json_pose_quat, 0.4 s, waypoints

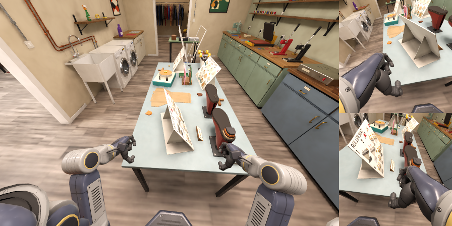R 365 -194 237, 8 40 -91, 98 -21 0, 26, tips 17 18 107, 16 75 107, 6 44 74, -10 41 66, -21 39 59. L 364 192 237, 8 -40 -91, -98 -20 0, 29, tips 16 -16 107, 16 -77 107, 7 -44 74, -10 -41 66, -21 -39 60. Base. Camera 115 8 737, 73 6 -69, 8 -100 0
{"right": {"position": [0.365, -0.194, 0.237], "rotation": [0.132, -0.761, -0.615, -0.160], "gripper": 0.026, "thumb": [0.017, 0.018, 0.107], "index": [0.016, 0.075, 0.107], "middle": [0.006, 0.044, 0.074], "ring": [-0.010, 0.041, 0.066], "little": [-0.021, 0.039, 0.059]}, "left": {"position": [0.364, 0.192, 0.237], "rotation": [0.131, 0.758, -0.618, 0.162], "gripper": 0.029, "thumb": [0.016, -0.016, 0.107], "index": [0.016, -0.077, 0.107], "middle": [0.007, -0.044, 0.074], "ring": [-0.010, -0.041, 0.066], "little": [-0.021, -0.039, 0.060]}, "base": [0.000, 0.000, 0.000]}

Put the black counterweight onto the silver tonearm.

{"right": {"position": [0.365, -0.195, 0.237], "rotation": [0.132, -0.761, -0.615, -0.161], "gripper": 0.027, "index": [0.016, 0.076, 0.107]}, "left": {"position": [0.364, 0.191, 0.237], "rotation": [0.130, 0.758, -0.618, 0.163], "gripper": 0.030, "ring": [-0.010, -0.041, 0.067]}, "base": [0.005, -0.125, 0.000]}
